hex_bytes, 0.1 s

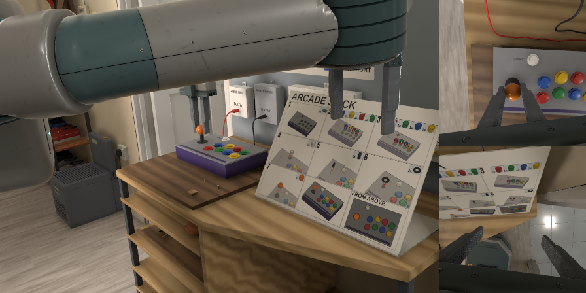R 250 225 794, 0 100 0, 41 0 -91, 128. L -93 389 1406, 0 100 0, 74 0 -67, 33. Base. Camera 496, -2 31 95, 100 8 0

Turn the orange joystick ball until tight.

800800800800800800000800800800802801AA8D08800800800
